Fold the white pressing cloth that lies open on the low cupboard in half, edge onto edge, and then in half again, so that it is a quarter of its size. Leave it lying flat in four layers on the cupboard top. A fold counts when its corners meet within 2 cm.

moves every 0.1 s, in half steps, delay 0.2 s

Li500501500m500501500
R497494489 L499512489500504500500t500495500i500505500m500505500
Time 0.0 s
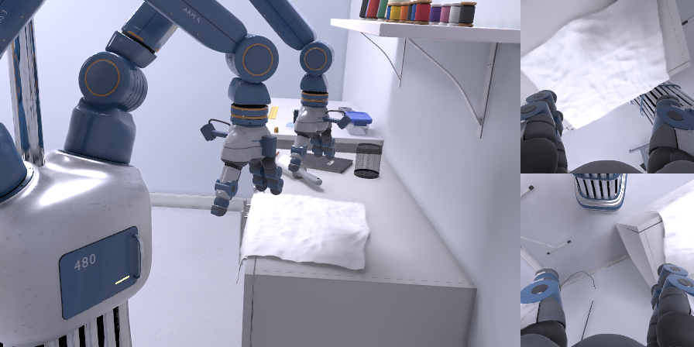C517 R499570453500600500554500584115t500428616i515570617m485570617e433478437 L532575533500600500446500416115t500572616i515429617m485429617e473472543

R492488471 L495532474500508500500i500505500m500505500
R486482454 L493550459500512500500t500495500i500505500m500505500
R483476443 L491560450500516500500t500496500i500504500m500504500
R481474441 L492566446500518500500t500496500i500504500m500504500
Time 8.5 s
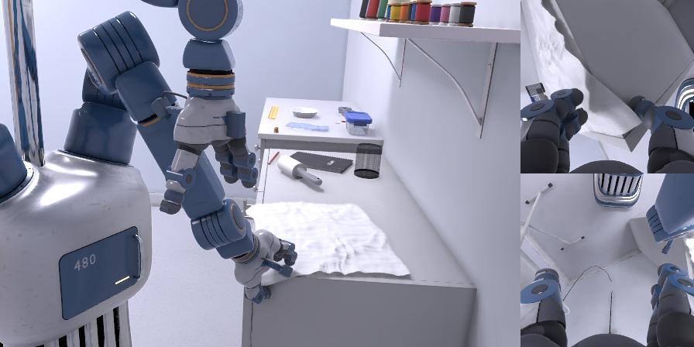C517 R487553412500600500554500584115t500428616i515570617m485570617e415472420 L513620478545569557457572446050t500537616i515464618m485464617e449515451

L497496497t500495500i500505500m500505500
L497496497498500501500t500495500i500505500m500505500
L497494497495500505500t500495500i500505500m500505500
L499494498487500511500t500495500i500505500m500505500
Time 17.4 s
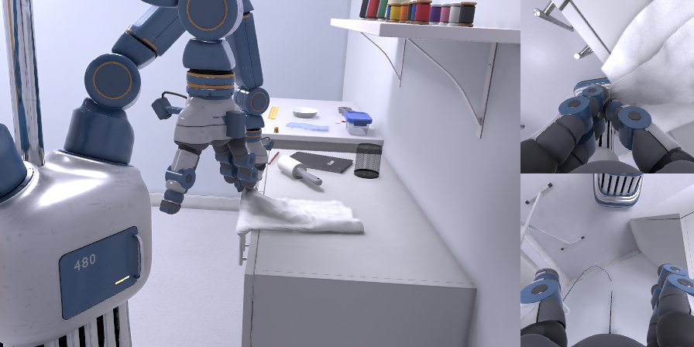C517 R487553412500600500554500584115t500428616i515570617m485570617e415472420 L497605573500600500578500438000t500504616i517492620m483491620e474478558

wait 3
L498510501
L496520505
L498526508
L496526507m502505498
L496522507t500499498i498500499m502501499
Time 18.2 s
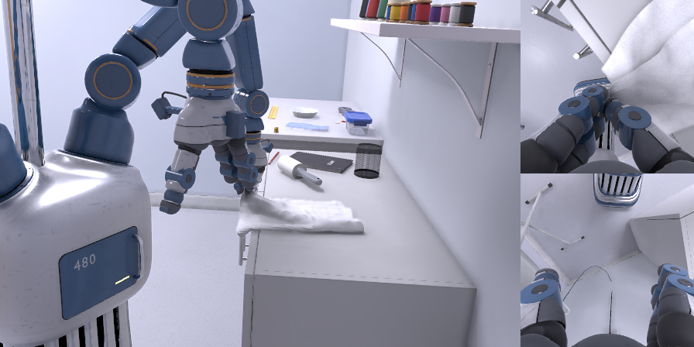C517 R487553412500600500554500584115t500428616i515570617m485570617e415472420 L497608573500600500578500438000t500504616i517492620m483491620e477481560

L496516505t500512502i498492500m502492500
L499508504t500519500i498486498m502490497
L499504502t500520500i498484498m502484498
L497502503t500515500m500486498
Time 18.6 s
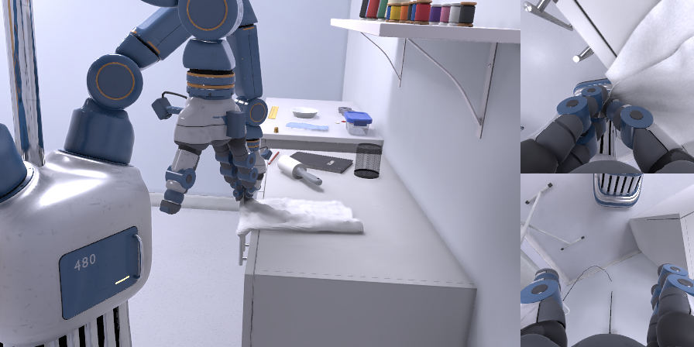C517 R487553412500600500554500584115t500428616i515570617m485570617e415472420 L496613574500600500578500438000t500508616i516490619m484491620e478484562

L493500504t500507499i500492499m500490499
L490498507i500496500m500495500
L489498509
L489492509
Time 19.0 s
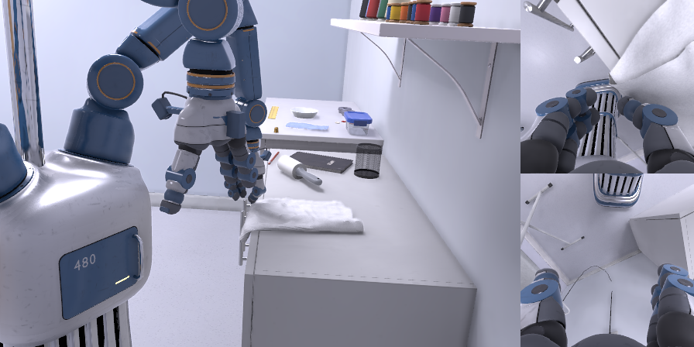C517 R487553412500600500554500584115t500428616i515570617m485570617e415472420 L495613575500600500578500438025t500525616i515477617m485478617e478484563

L489484509
L493474509500502500500
L501466504500504500500t500503500i500497500m500497500
L524464496500512500500t500509500i500491500m500491500
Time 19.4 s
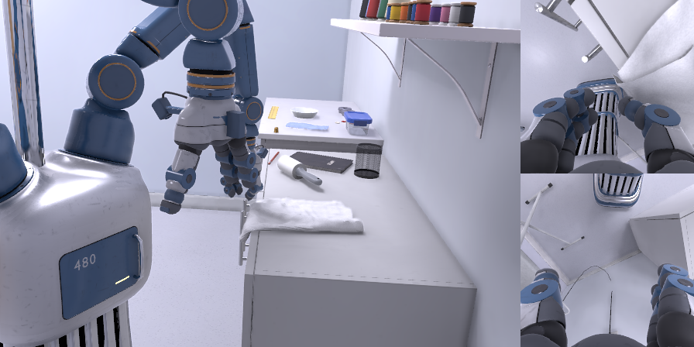C517 R487553412500600500554500584115t500428616i515570617m485570617e415472420 L493610577500600500578500438026t500525616i515476617m485477617e474481563

L548472491500518500500t500514500i500486500m500486500
L570482486500524500500t500513500i500487500m500487500e512502487
L582490481500530500500
L587494479500530500500
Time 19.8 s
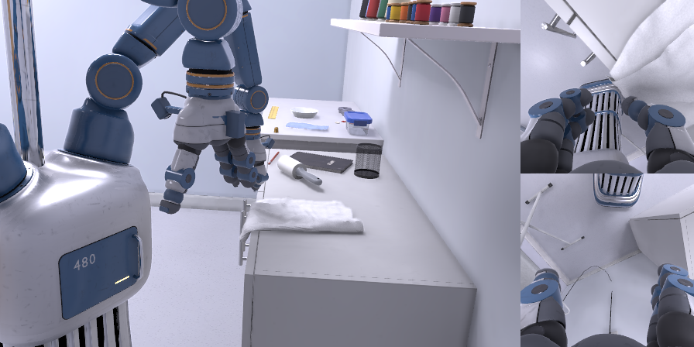C517 R487553412500600500554500584115t500428616i515570617m485570617e415472420 L500604576500600500571500430043t500534616i515468617m485468617e474479560

L588498475498530499500
L587504470497528497500m500498500
L585508470497528497500t500501500
L586512468496526499500
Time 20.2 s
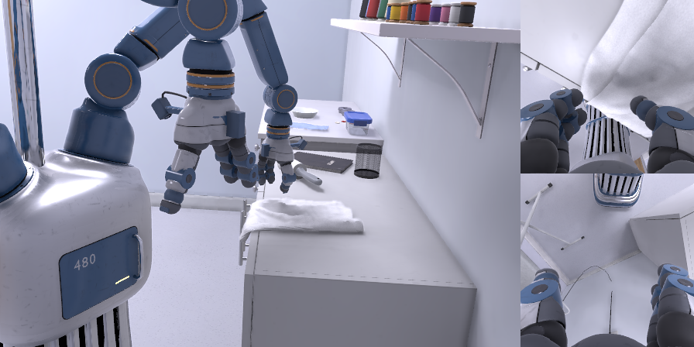C517 R487553412500600500554500584115t500428616i515570617m485570617e415472420 L520603571500600499553499415056t500540616i515462617m485462617e481484557

L586512466494526498500
L582512467495524496500
L575512471495522496500
L558510477497518497500e525538501
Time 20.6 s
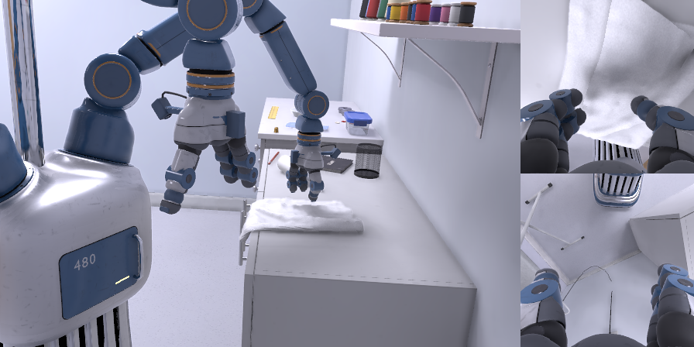C517 R487553412500600500554500584115t500428616i515570617m485570617e415472420 L539605564501600495534495406057t500541616i515461617m485461617e490494555

L542506485499512498500
L521502491499506498500
hold
L500498500
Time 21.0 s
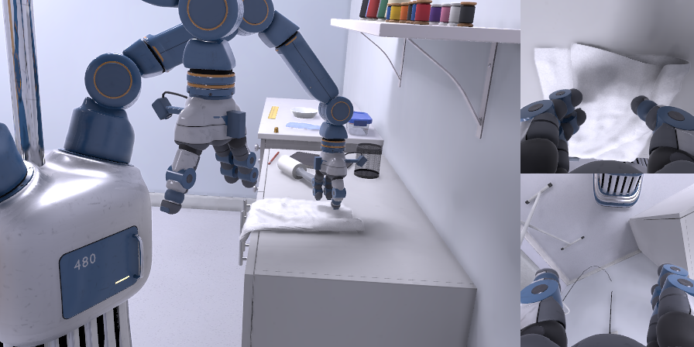C517 R487553412500600500554500584115t500428616i515570617m485570617e415471420 L551607560501600493523493403057t500541616i515461617m485461617e494500555

hold
L500500500
L500508500
L501516498
L501520498
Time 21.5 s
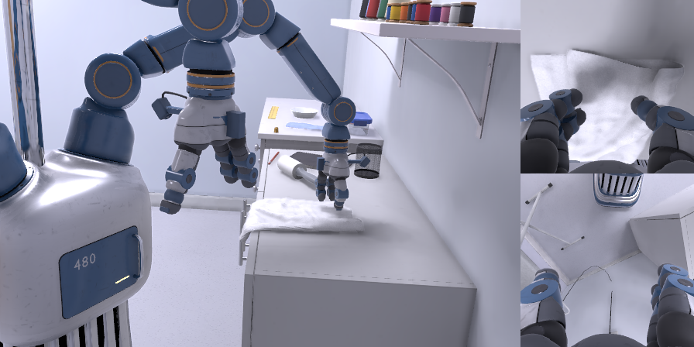C517 R487553412500600500554500584115t500428616i515570617m485570617e415472420 L551608559502600493523493403057t500541616i515461617m485461617e495501555

L498522499
L497518503
L498512508
L497508512
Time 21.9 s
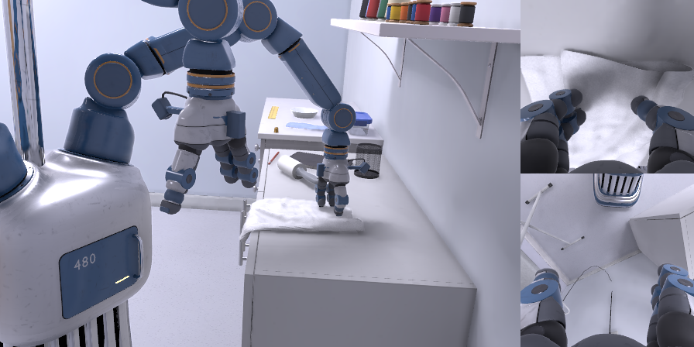C517 R487553412500600500554500584115t500428616i515570617m485570617e415472420 L551612559502600493523493403057t500541616i515461617m485461617e496503555

L496504515
L496500515500502500500
L496500513
L497500510
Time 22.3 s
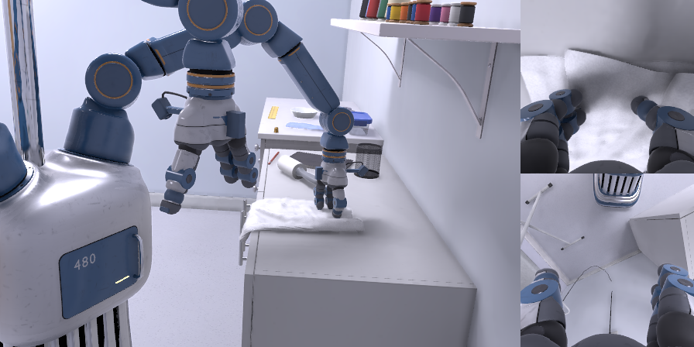C517 R487553412500600500554500584115t500428616i515570617m485570617e415472420 L551614562502600493523493403057t500541616i515461617m485461617e496504556

L498500508
hold
hold
hold
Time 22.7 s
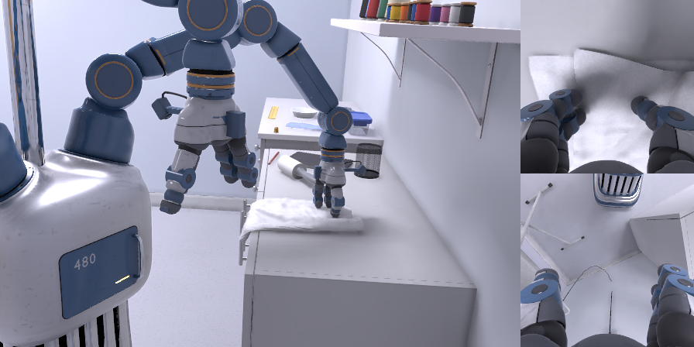C517 R487553412500600500554500584115t500428616i515570617m485570617e415472420 L550614564502600493522493403057t500541616i515461617m485461617e496505557

L502498492
L503498482
L503500480
L502500486
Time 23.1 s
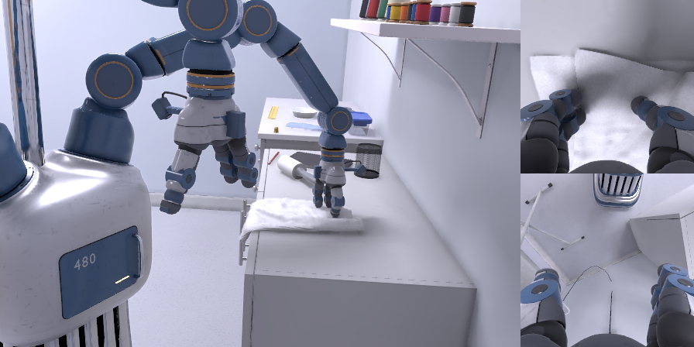C517 R487553412500600500554500584115t500428616i515570617m485570617e415472420 L550614563502600493522493403057t500541616i515461617m485461617e496504556

L501500496
L498502506
L496502513
L496500515
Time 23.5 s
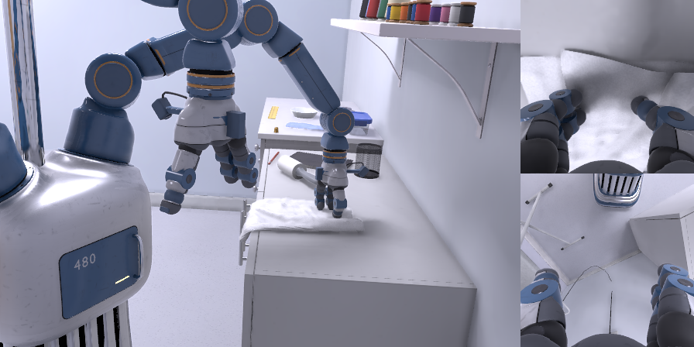C517 R487553412500600500554500584115t500428616i515570617m485570617e415472420 L551614560502600493522493403057t500541616i515461617m485461617e496505555

L496500515
L496500515
L498500514
L499500510
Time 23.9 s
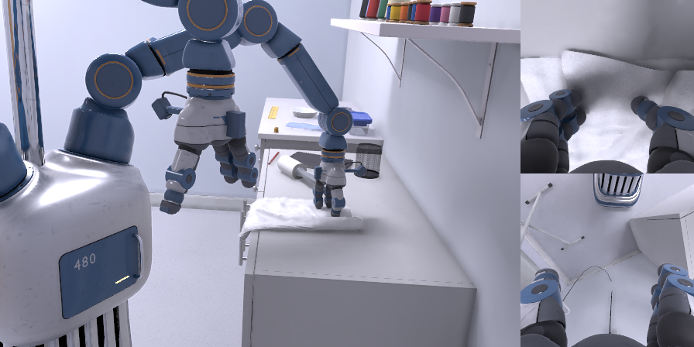C517 R487553412500600500554500584115t500428616i515570617m485570617e415472420 L550614564502600493522493403057t500541616i515461617m485461617e496505557

L498500506
hold
hold
hold
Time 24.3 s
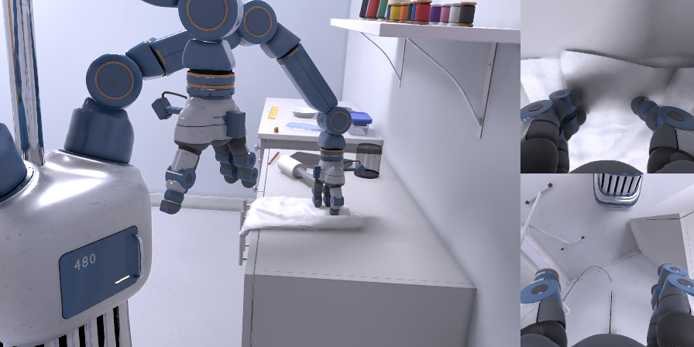C517 R487553412500600500554500584115t500428616i515570617m485570617e415472420 L550614566502600493522493403057t500541616i515461617m485461617e495505558

hold
L501502498508500502500
L505506495513500504500
L513506491514500502500
L518506488512502501500
L523504486
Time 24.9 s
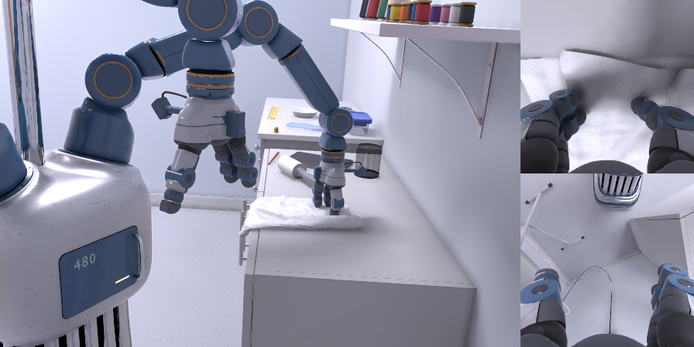C517 R487553412500600500554500584115t500428616i515570617m485570617e415471420 L551615565500600499522499403057t500541616i515461617m485461617e498506553

L526506482504502501500
L527506478
L526506474
L522506475500502500500t500502501
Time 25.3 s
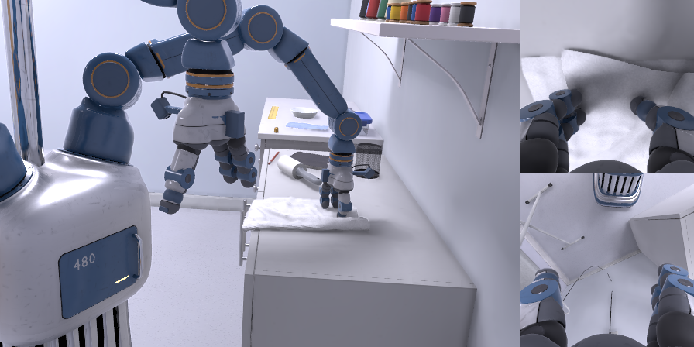C517 R487553412500600500554500584115t500428616i515570617m485570617e415471420 L556615561500600504521504402056t500539615i515461617m485461617e500509548

L519506476
L516506480502502501500
L511506484t500503501
hold
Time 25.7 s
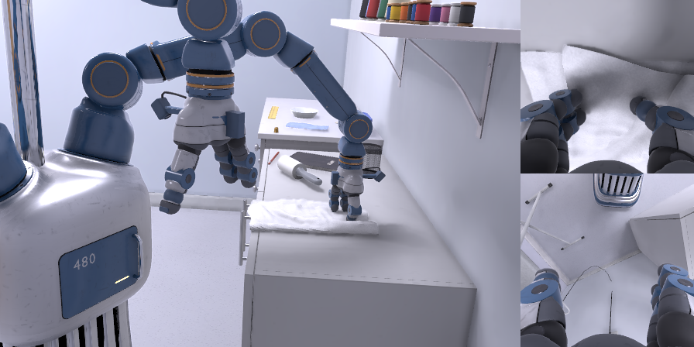C517 R487553412500600500554500584115t500428616i515570617m485570617e415472420 L561615556500600503520503402056t500539615i515461617m485461617e502511545

hold
Lt500504501
hold
hold
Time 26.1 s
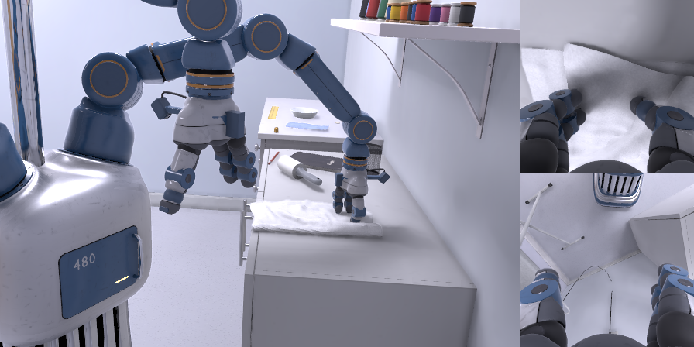C517 R487553412500600500554500584115t500428616i515570617m485570617e415472420 L562615555500600504519504402056t500540616i515461617m485461617e502512545

L500498500
L501490502
L508486508500504500500
L514484516500508500500t500499500
L520490524500510500500
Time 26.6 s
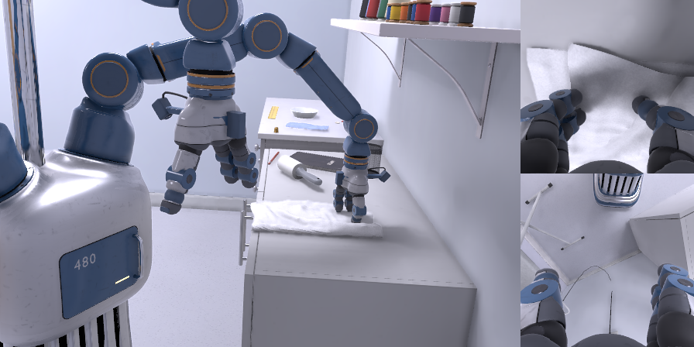C517 R487553412500600500554500584115t500428616i515570617m485570617e415472420 L563613555500600504518504402059t500543616i515461617m485461617e502511545

L525496530498512501500t500498499
L524502527498510499500
L518506524498508499500
L513508514498506499500
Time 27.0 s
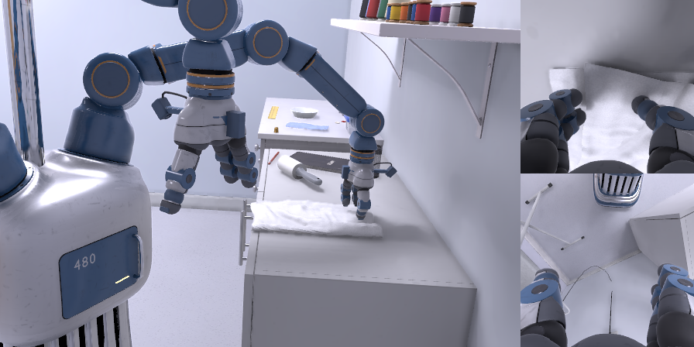C517 R487553412500600500554500584115t500428616i515570617m485570617e415472420 L568612561500600503510503401057t500541616i515461617m485461617e503517548

L506514508498504499500
L501514502498502499500
L500510500498500499500
hold
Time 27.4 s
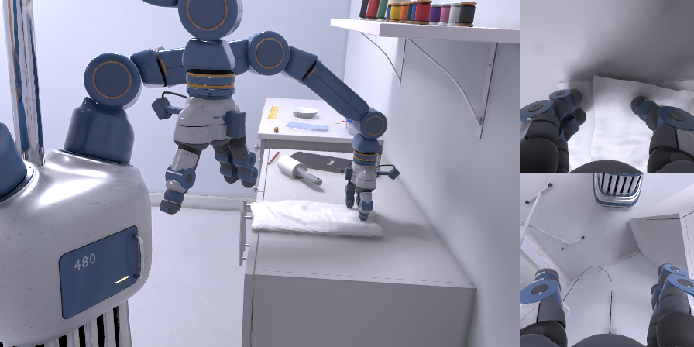C517 R487553412500600500554500584115t500428616i515570617m485570617e415472420 L569615563500600501507501400057t500541616i515461617m485461617e504521550

hold
hold
Lt500499500i500501500m500502500
L499502498498500499500t500497500i500503500m500503500
L499502496t500498500i500502500m500502500
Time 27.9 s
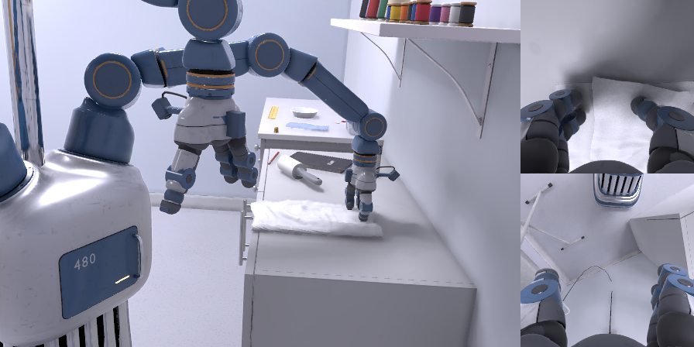C517 R487553412500600500554500584115t500428616i515570617m485570617e415472420 L569615563500600501507501400057t500540615i515461617m485461617e504522550

L499502496498500499500t500496500i500504500m500504500
L500502494t500486496i500511497m500512497
L500502494498500501500t500478492i500518495m500519494
L502500494t500477490i500519493m500520493
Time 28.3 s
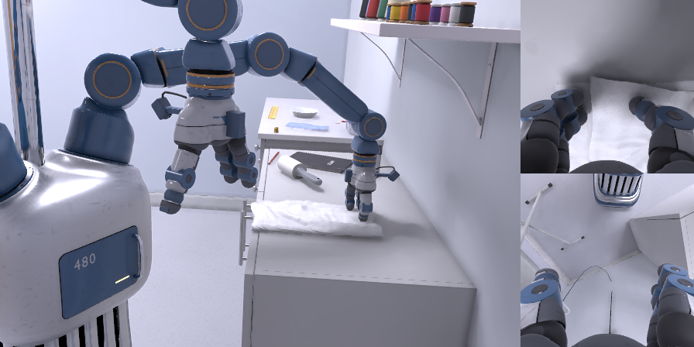C517 R487553412500600500554500584115t500428616i515570617m485570617e415472420 L569615562500600499507499400047t500535615i515465617m485465617e504521550

L502498494498500499500t500483492i500516494m500516494
L500498494t500490497i500511497m500511497
L499498496t500512509i500492506m500492506
L499500496
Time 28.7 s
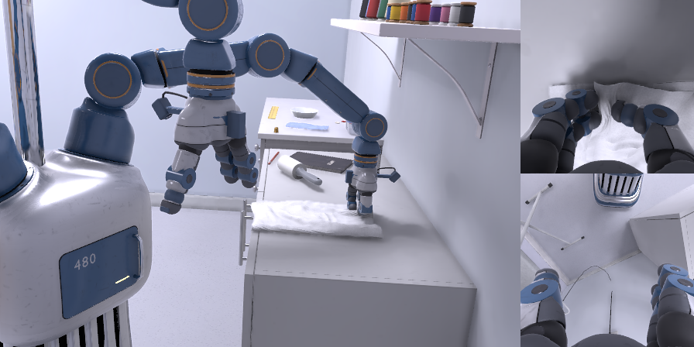C517 R487553412500600500554500584115t500428616i515570617m485570617e415472420 L570615561500600498507498400007t500513606i515484611m485484611e504522550

L501500498498500499500
hold
Lt500504501
Lt500503501
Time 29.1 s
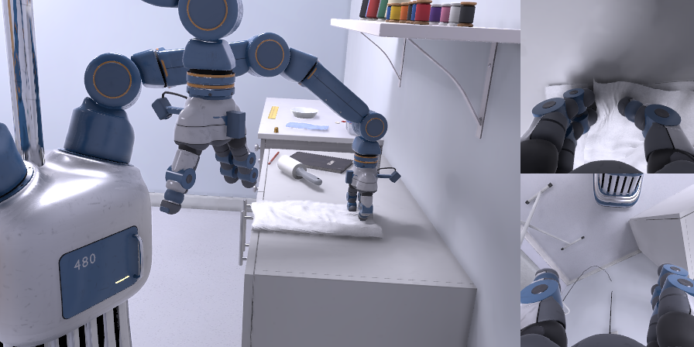C517 R487553412500600500554500584115t500428616i515570617m485570617e415471420 L570615560500600497507497400028t500526616i515475617m485475617e504522550

Lt500503500i501497501m500498500
hold
Lm500498500
Li501497501
Lm500499500
hold
Lt500499500i500499500
L499502498t500494498i500504499m500504499
L499500496t500488495i500509497m500509497
L499500496t500482490i500515493m500515493
